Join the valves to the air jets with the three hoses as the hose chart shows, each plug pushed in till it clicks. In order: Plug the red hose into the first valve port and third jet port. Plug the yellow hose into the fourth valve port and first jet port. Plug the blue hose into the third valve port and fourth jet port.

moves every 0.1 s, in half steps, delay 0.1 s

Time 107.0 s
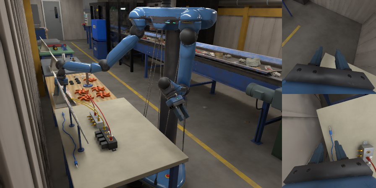C521 R348652626490599496590511542038e430599651 L564637507548571448427500432042e576627599

R500550500e500542500 L500550500e502542504
R500546500e500540500 L500548500e502540502
R500540500e500540500 L500540500e500540500
R500538500e500540500 L500536500e500540500
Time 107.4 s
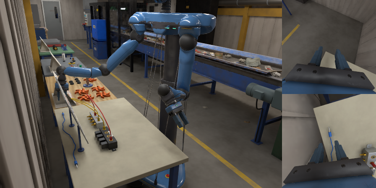C521 R348663626490599496590510542038e430608651 L564648507548571448427500432042e576636600

R500540500e500540500 L500538500e500540500
R500540500e500540500 L500540500e500540502
R500536500e500540500 L502538500e500540500
R500536500e500540500 L502538500e500540500
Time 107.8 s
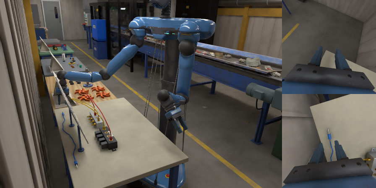C521 R348672626490599496590510542038e430617651 L564657507548571448427500432042e576645600

R502534500e500540500 L500534500e500540498
R502524500e500538500 L500524502e498538496
R500510500e500522500 L500510500e498522496
L500502500
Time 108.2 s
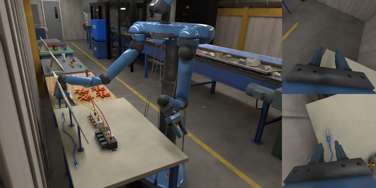C521 R348679626490599496590510542038e430626651 L564664507548571448427500432042e576654599

hold
hold
hold
R500514500
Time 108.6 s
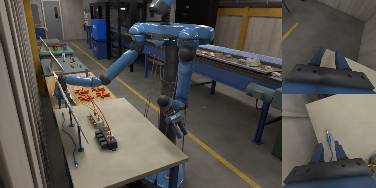C521 R348679626490599496590511542038e430626651 L564664507548571448427500432042e576654599

R498528498500498500497
R496540498
R494548496500498500500
R494548496
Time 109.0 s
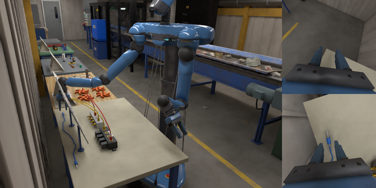C521 R347685626491599496590510543034e430626651 L564664507548571448427500432042e576654599

R496540498
R498526500
R500514500
R500506500
